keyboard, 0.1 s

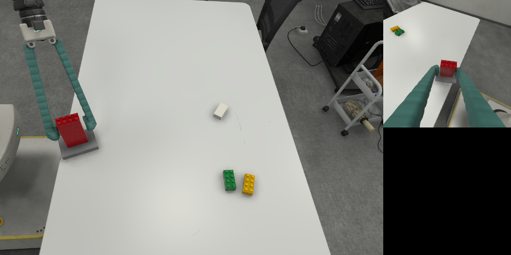R -300 741 495, 25 80 -55, -91 -1 -42, 79. Camera 825, 8 82 57, 100 -10 0

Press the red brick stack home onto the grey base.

> r19 w1
